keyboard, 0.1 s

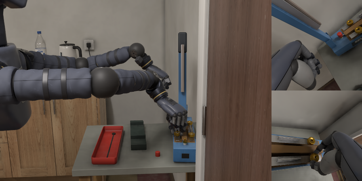R 146 444 1134, 5 100 -3, 80 -6 -60, 8, tips 14 30 124, 15 61 125, 7 45 63, -10 43 56, -22 42 51. L 102 373 1429, 0 100 0, -99 0 11, 0, tips 21 -44 80, 18 -47 124, 6 -43 74, -10 -40 66, -23 -38 59. Base. Camera 525, -1 24 97, 100 2 0

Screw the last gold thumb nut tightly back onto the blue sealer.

R> r1 e5 x8
